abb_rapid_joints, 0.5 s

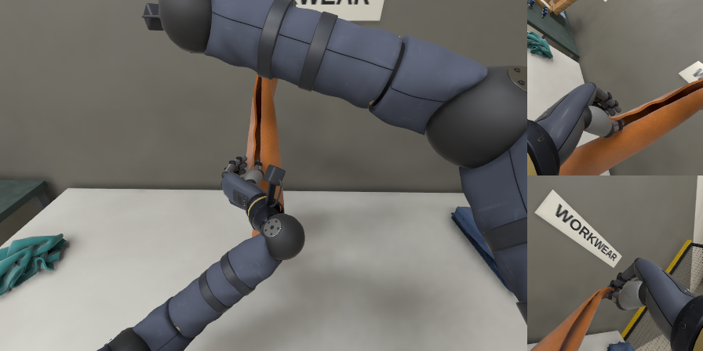R joints 116 1 -83 72 23 -105 76, 655 -19 1391, 67 -38 -64, 56 -31 77, 0, tips 18 38 124, 22 51 126, 7 47 125, -13 47 122, -28 49 109. L joints 44 0 -51 100 -51 -92 147, 635 34 1151, 98 -20 1, -20 -98 1, 13, tips 15 -31 125, 21 -59 126, 4 -59 125, -12 -62 121, -28 -64 109. Torso joints 706. Base. Head 0 33. Camera 139 0 1438, 84 0 -55, 0 -100 0
T_ROB_R: MoveAbsJ [116.1,0.9,-83.3,71.9,22.6,-105.1,76.1], vmax, fine, tool0;
T_ROB_R: g_MoveTo 0.0;
T_ROB_R: Set_thumb [18.0,37.7,124.2];
T_ROB_R: Set_index [21.8,50.8,125.8];
T_ROB_R: Set_middle [7.5,47.1,124.6];
T_ROB_R: Set_ring [-12.7,46.7,122.0];
T_ROB_R: Set_little [-27.9,49.0,109.4];
T_ROB_L: MoveAbsJ [43.9,0.3,-51.3,100.3,-51.1,-92.4,147.0], vmax, fine, tool0;
T_ROB_L: g_MoveTo 13.4;
T_ROB_L: Set_thumb [15.5,-30.9,124.5];
T_ROB_L: Set_index [20.6,-59.0,125.7];
T_ROB_L: Set_middle [3.8,-59.5,125.3];
T_ROB_L: Set_ring [-12.2,-62.2,121.4];
T_ROB_L: Set_little [-27.7,-63.9,109.5];
Set_torso [706.3];
Set_base [0.0,0.0,0.0];
Set_head [0.0,33.1];

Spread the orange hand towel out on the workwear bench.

T_ROB_R: Set_thumb [20.5,75.2,103.7];
T_ROB_R: Set_index [18.1,26.6,113.7];
T_ROB_R: Set_middle [4.7,38.3,118.6];
T_ROB_R: Set_ring [-12.7,47.2,121.9];
T_ROB_R: Set_little [-27.8,49.8,109.4];
T_ROB_L: g_MoveTo 0.0;
T_ROB_L: Set_thumb [15.1,-40.1,124.6];
T_ROB_L: Set_index [20.7,-47.5,124.5];
T_ROB_L: Set_middle [3.8,-49.9,125.4];
T_ROB_L: Set_ring [-12.2,-53.4,121.4];
T_ROB_L: Set_little [-27.9,-52.3,109.6];
